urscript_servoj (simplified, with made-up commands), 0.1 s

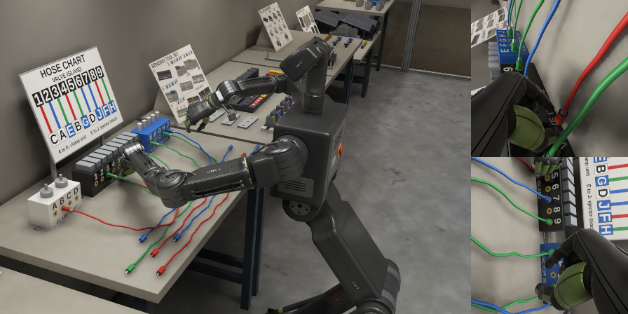R joints 91 62 -89 118 55 -60 10, 526 -247 983, 36 -36 -86, 70 71 0, 13, tips 15 27 124, 15 67 125, 7 43 74, -10 41 66, -21 39 59. L joints 69 21 -73 64 83 -38 -76, 676 33 876, 67 -2 -74, 7 100 3, 11, tips 15 -28 124, 15 -66 126, 7 -43 74, -10 -40 66, -21 -39 60. Torso joints 392. Base. Camera -299 1544 1804, 31 -85 -43, -93 -36 5
right: servoj([1.5905, 1.0800, -1.5619, 2.0522, 0.9576, -1.0427, 0.1708])
right: rq_move(220)
right: set_thumb([0.015, 0.027, 0.124])
right: set_index([0.015, 0.067, 0.125])
right: set_middle([0.007, 0.043, 0.074])
right: set_ring([-0.010, 0.041, 0.066])
right: set_little([-0.021, 0.039, 0.059])
left: servoj([1.2058, 0.3702, -1.2813, 1.1175, 1.4483, -0.6580, -1.3297])
left: rq_move(225)
left: set_thumb([0.015, -0.028, 0.124])
left: set_index([0.015, -0.066, 0.126])
left: set_middle([0.007, -0.043, 0.074])
left: set_ring([-0.010, -0.040, 0.066])
left: set_little([-0.021, -0.039, 0.060])
set_torso([0.392])
set_base([0.000, 0.000, 0.0000])

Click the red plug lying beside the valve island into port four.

right: set_thumb([0.015, 0.028, 0.124])
right: set_middle([0.006, 0.043, 0.074])
right: set_ring([-0.010, 0.040, 0.065])
left: servoj([1.1880, 0.3632, -1.2859, 1.1052, 1.4358, -0.6431, -1.3335])
left: set_thumb([0.015, -0.029, 0.124])
left: set_index([0.015, -0.065, 0.126])
set_base([0.000, 0.000, 0.0002])
